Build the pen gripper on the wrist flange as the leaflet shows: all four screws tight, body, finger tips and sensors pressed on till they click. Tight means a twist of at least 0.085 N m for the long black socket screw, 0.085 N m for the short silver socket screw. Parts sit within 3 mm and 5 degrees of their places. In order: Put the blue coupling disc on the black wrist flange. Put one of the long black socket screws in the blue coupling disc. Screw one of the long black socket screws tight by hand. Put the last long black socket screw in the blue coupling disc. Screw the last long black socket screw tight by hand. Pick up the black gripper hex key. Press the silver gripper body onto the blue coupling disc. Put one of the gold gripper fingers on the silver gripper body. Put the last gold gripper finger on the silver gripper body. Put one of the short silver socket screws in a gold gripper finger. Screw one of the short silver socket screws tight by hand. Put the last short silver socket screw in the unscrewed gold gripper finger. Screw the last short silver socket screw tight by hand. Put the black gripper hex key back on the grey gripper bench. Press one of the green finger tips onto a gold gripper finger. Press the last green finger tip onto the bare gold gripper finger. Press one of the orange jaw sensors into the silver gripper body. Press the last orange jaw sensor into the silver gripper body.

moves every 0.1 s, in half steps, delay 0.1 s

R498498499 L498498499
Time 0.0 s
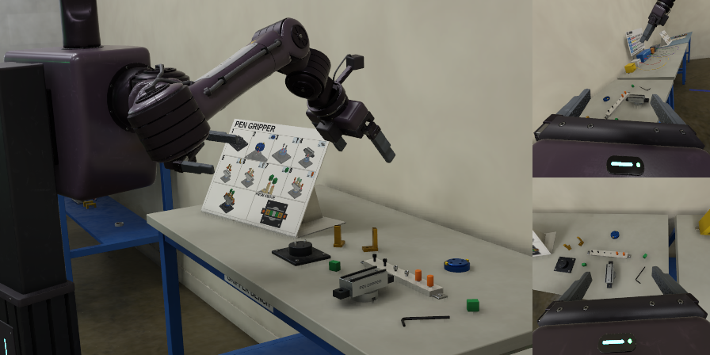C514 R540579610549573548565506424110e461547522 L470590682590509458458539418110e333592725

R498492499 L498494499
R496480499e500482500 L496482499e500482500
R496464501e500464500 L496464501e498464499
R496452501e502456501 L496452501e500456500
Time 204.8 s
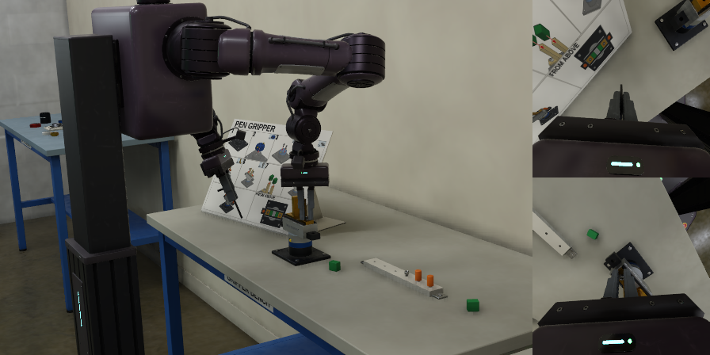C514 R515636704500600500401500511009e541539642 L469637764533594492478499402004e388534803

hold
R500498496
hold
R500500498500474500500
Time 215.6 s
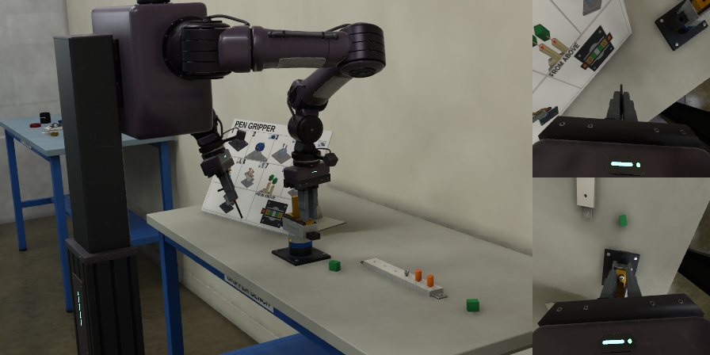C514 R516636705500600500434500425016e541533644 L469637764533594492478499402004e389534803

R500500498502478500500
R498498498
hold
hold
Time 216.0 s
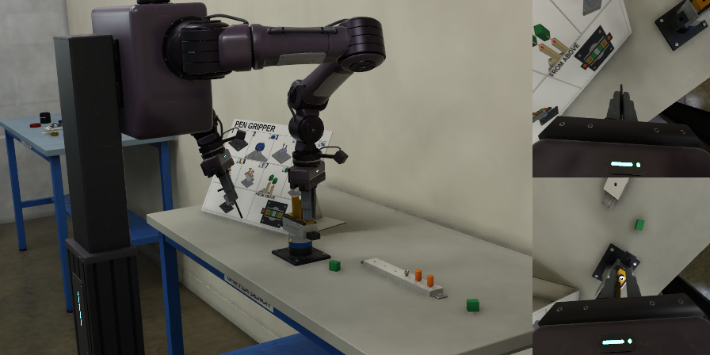C514 R516636705500600500458500409009e541531645 L469637764533594492478499402004e389534803

R498498496500508500500
R496498496500548500500e500508498
R497498494500592500500
R495498493500610500500
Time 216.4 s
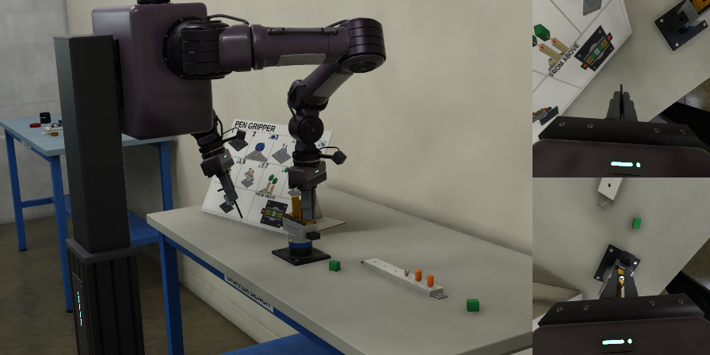C514 R516636705500600500444500417009e541532645 L469637764533594492478499402004e388534803

R495498493500610500500e499524492
R494498495500610500500
R494498497500604502514
R496498498500566502507
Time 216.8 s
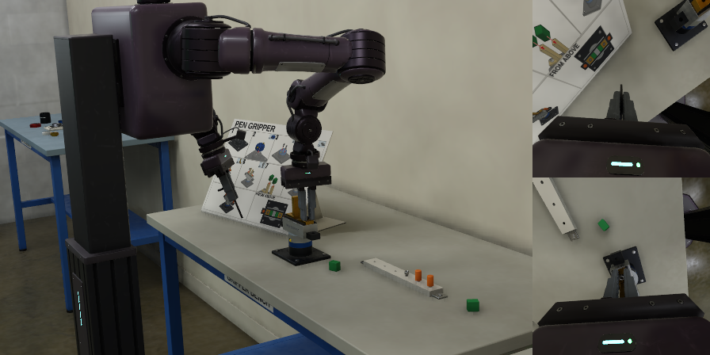C514 R515636704501600500401501486009e541538642 L469637764533594492478499402004e389534803

R498498498500522500500
hold
R500498498500500500500
hold
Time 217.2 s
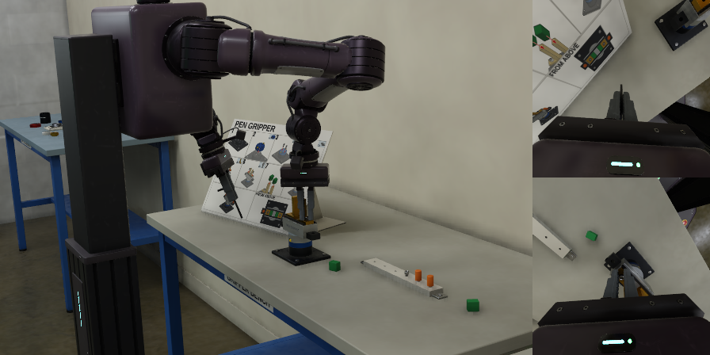C514 R515636704500600500401500516015e541540642 L469637764533594492478499402004e389534803

R498500498500492500500
R500500498500452500500e501486508
R504500498502410500500
R504498498502390500500
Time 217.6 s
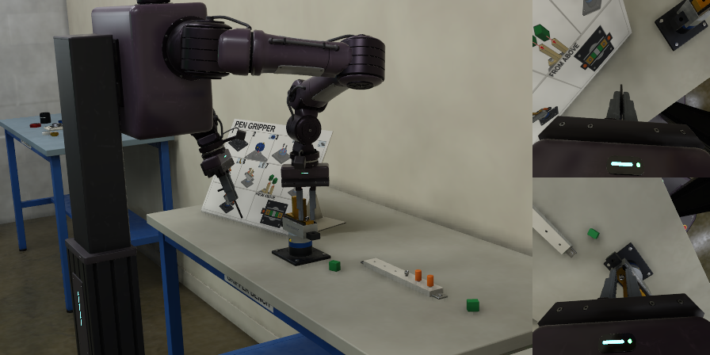C514 R515636704500600499400500509016e541539642 L469637764533594492478499402004e389534803

R504498498500388500500e500468516
R504498500500388500500
R502498500500396500484
R500500500500436500500
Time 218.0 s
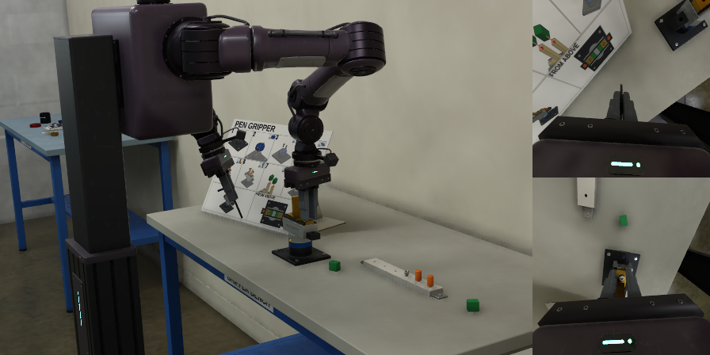C514 R516636705500600500434500425016e541532645 L469637764533594492478499402004e389534803

R500500498500478500500
hold
hold
hold
